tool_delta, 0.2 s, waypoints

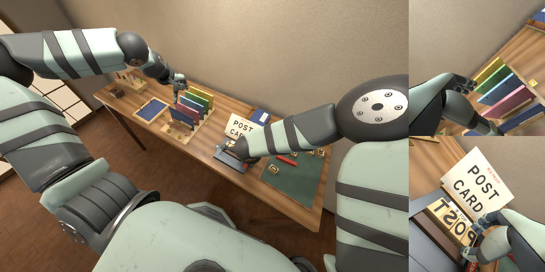R 178 556 271, -2 100 1, 55 0 83, 30, tips 13 18 104, 20 60 105, 6 60 105, -9 36 47. L -99 388 459, 0 100 0, -37 0 -93, 81, tips 13 10 103, 18 -89 104, 3 -89 105, -11 -90 102. Base. Camera 593, 0 84 54, 100 0 0

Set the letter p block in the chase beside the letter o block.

R501503502500500500486t501509498i499496499m499496499r500500500 L500500500500500500500 B500500500
